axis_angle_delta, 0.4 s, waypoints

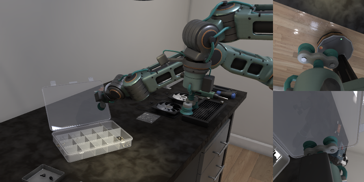R 734 -427 840, 27 -77 -58, 17 -56 81, 0. L 559 27 998, 0 -2 -100, -65 -76 2, 40. Camera 873 689 1297, -23 -91 -34, -97 22 7

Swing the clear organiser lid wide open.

right position: 0.7 -2.3 -2.5; rotation: 0.94 0.35 0.00 17.8
left position: 0.0 -0.5 -0.1; rotation: 0.97 0.13 -0.19 0.2
